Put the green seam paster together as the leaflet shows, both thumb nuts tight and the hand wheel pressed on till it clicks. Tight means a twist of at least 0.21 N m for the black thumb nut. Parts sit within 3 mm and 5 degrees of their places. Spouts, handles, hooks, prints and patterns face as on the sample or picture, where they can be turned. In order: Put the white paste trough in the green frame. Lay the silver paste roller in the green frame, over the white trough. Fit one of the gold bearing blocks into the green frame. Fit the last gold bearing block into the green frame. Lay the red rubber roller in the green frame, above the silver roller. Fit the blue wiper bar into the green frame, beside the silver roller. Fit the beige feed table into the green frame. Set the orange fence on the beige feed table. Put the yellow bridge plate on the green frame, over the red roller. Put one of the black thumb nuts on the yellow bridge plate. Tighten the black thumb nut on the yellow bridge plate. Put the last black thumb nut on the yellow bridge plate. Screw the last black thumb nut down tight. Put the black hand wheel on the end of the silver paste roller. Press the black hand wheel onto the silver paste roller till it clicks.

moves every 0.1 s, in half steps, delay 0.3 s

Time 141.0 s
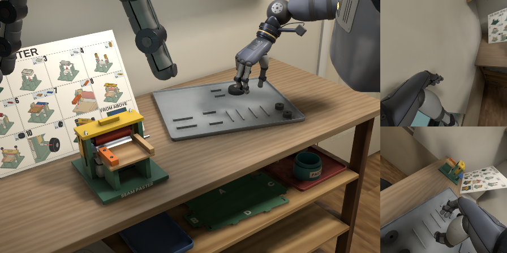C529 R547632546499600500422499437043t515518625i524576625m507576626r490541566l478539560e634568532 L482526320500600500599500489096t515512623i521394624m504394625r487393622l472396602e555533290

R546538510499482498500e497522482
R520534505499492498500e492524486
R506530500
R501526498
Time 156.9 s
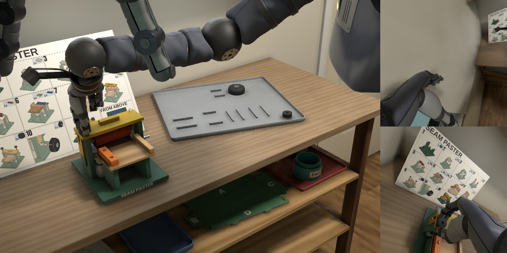C529 R438616464500600500464500593020t515529624i524563625m506564625r490543556l478542551e515575484 L482526320500600500599500489096t515512623i521394624m504394625r487393622l472396602e555533290

R500496500
R500496500
R500496500
Rt503514496i499494498m499492497
Rt503516496i498493498
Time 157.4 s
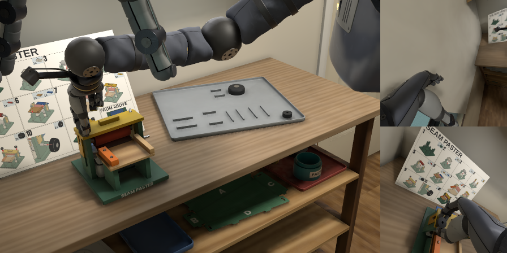C529 R438616464500600500464500593020t515529625i524564626m507564626r490543556l478542550e515575484 L482526320500600500599500489096t515512623i521394624m504394625r487393622l472396602e555533290

Rt503514496i499494498m499493497
R500496500500490500500t501505499i500498499m500498499
R502496499500476500500t500499500i500501500m501501500
R500498500501448502500t500498500i500502500m501502500
R501498502500420500500t499497500i500503500m501503500
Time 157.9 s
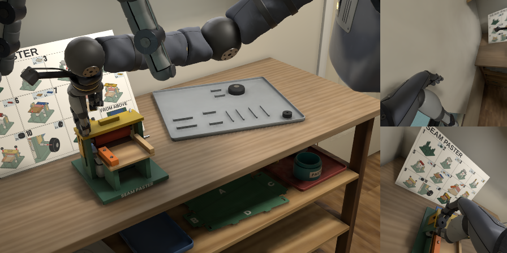C529 R438616464500600500463500593020t515529625i524564625m506564626r490543556l478542550e515575484 L482526320500600500599500489096t515512623i521394624m504394625r487393622l472396602e555533290

R502502501499406498500t500496500i500504500m500504500e532514595
R502502501500402500500
R502502501500402500500t500498500r500499502l500499501
R502502501498402499500t500500499r500497504l501498505
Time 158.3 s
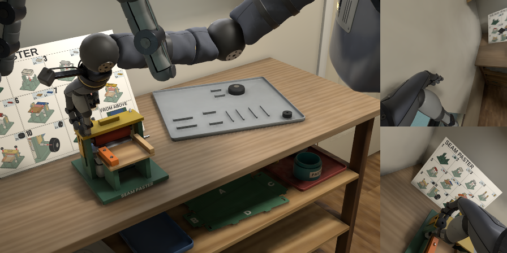C529 R437615464500600500425500567026t515526625i524567625m507567626r490543556l478542550e520579499 L482526320500600500599500489096t515512623i521394624m504394625r487393622l472396602e555533290

R500500500498402499500m500499500r500499505l500499504
R498498501498404501500r500499503l501498504e505468557
R499500502498408501500r500500502l501499504
R499502504498410499500t499501500r500500502l501499504
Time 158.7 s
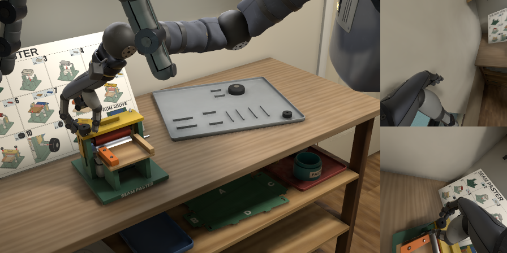C529 R438616464501600501401501489030t515524624i524569625m506570626r490541560l478540554e525576515 L482526320500600500599500489096t515512623i521394624m504394625r487393622l472396602e555533290

R499500502498412499500r500500502e476464502
R498500501498416499500r500500502l500500502
R498500501498414501500r500500502
R500500500500408500500r500500502
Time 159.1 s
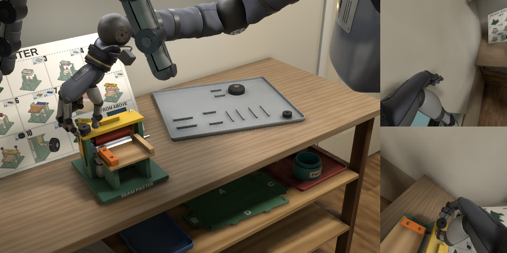C529 R438616464500600501424501435030t515524624i524569625m506569626r490541562l479539558e522569521 L482526321500600500599500489096t515512623i521394624m504394625r487393622l472396602e555533290

R499496498498422501500r500500502
R499498498498458501500
Rr500499501
Rm500500499
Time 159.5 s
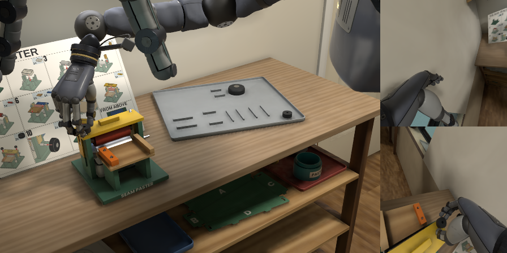C529 R438616464500600500480500402029t515525624i524569625m506569626r490541565l478539559e513562509 L482526321500600500599500489096t515512623i521394624m504394625r487393622l472396602e555533290

hold
hold
R500500500
R500502500
